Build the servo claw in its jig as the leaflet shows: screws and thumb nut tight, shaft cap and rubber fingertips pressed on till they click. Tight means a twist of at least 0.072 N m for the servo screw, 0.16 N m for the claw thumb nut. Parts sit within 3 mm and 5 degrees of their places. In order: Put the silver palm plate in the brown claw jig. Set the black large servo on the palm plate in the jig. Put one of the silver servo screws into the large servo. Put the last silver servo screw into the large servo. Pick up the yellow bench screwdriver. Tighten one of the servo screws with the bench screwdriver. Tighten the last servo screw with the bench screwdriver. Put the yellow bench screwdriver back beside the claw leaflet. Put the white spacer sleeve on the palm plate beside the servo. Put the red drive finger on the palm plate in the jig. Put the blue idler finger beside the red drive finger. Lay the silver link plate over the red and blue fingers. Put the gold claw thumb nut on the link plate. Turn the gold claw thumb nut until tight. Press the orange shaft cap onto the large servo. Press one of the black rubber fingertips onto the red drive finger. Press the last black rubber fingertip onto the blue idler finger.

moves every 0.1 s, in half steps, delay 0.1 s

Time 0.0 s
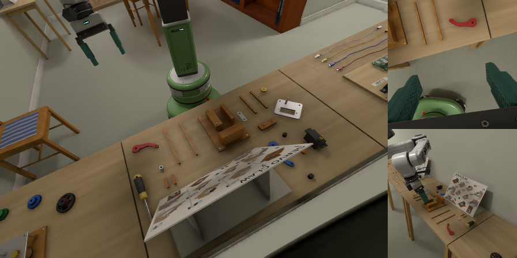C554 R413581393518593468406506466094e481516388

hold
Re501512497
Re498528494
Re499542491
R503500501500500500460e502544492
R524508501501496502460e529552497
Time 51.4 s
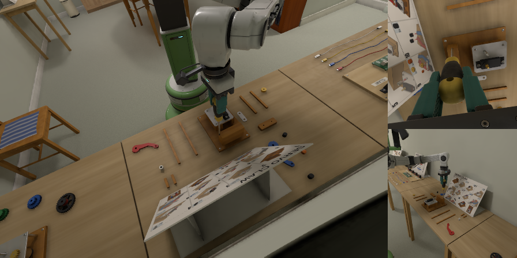C554 R505601344501600500456500590031e545558414

R524464561501474502500e532456560
R531488580501466502500e531478580
R534500588500464500500e528496594
R531506583500466500500e521504589
R519524554500478500500e511502560
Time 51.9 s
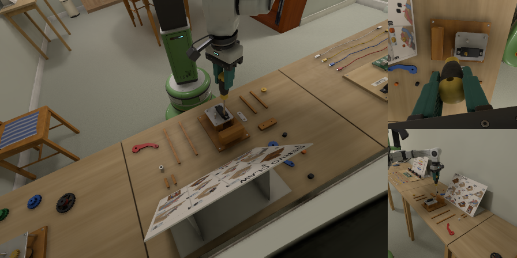C554 R512597363500600500433500574031e552552434

R509538525502490499500e505510533
R503532508502496499500e500514512
R501520502e499510503
Re500504500
hold
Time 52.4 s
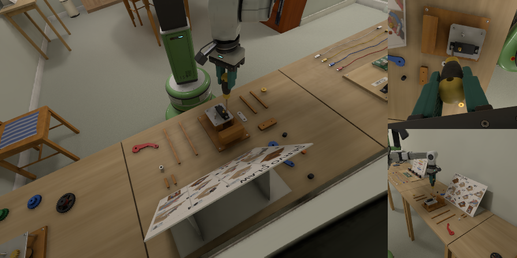C554 R514604366500600500429500570031e553554438

hold
hold
R498504501
R498508501
R500512500499500503500
R500510500499508503500
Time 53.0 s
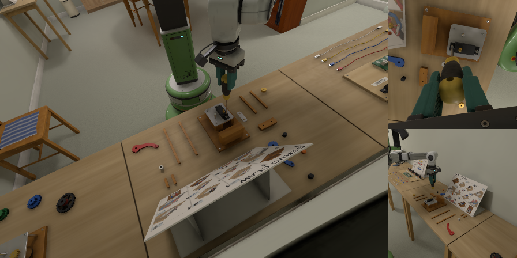C554 R513606366500600500429500571031e552556439

R500508500500550500500e502494503
R500504500499596498500e503484501
R500500500500618500500
R500500500500620500500e502486499
R500502500500620500500
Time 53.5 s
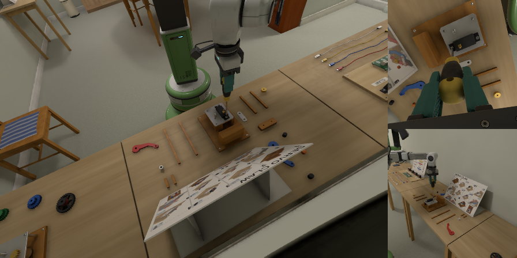C554 R514607366500600500501500600031e553553439

R500500500500618500500
R502500499500616500500e500504500
R502500499500616500500
R500500500500618500500
R499500498500618500500
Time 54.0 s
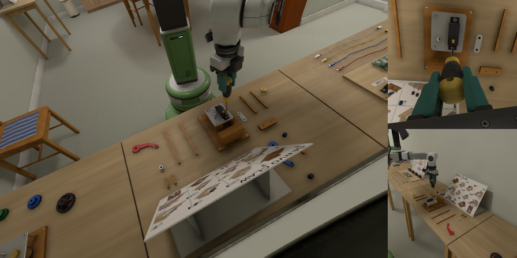C554 R514607366499600500588501547031e553553439

R499500498500618500500e500508500
R500500500500620500500
R500500500498620501500
R500500500498618501500
R499500498499618498500
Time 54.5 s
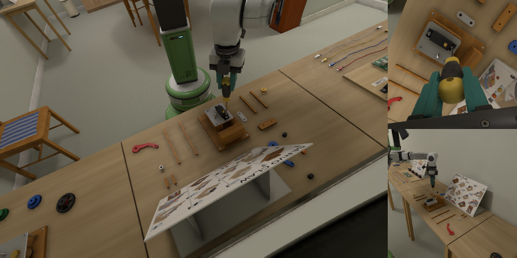C554 R514607366499600501583501444031e553553438

R497500499499618498500e500506500
R498500501498616501500
R500500500498616501500
R500500500498618501500e501504504
R498500501498620501500
